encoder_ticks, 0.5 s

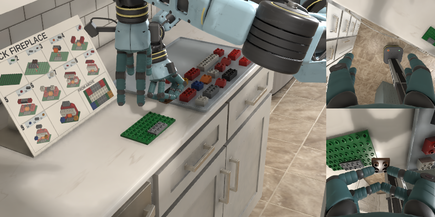R joints 78 48 -107 90 -76 69 -16, 417 -200 971, -30 22 -93, -62 -79 1, 20, tips 19 -18 109, 19 18 109, -19 6 108, -19 -6 108. L joints 125 61 -109 103 108 -98 130, 453 290 1274, 0 0 -100, 0 -100 0, 112, tips 19 66 131, 19 -66 131, -19 -66 131, -19 66 131. Torso joints 873. Base. Camera 315 1206 1726, 8 -87 -48, -100 -8 -1
2940,2596,829,3074,1187,2834,1868,20,19,-18,109,19,18,109,-19,6,108,-19,-6,108,3468,2744,812,3218,3282,930,3532,112,19,66,131,19,-66,131,-19,-66,131,-19,66,131,873,0,0,2048

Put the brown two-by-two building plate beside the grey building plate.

2898,2350,855,2830,1198,2878,1753,5,19,-12,106,19,9,104,-19,0,104,-19,0,104,3468,2745,813,3220,3283,929,3533,112,19,66,131,19,-66,131,-19,-66,131,-19,66,131,873,0,0,2048
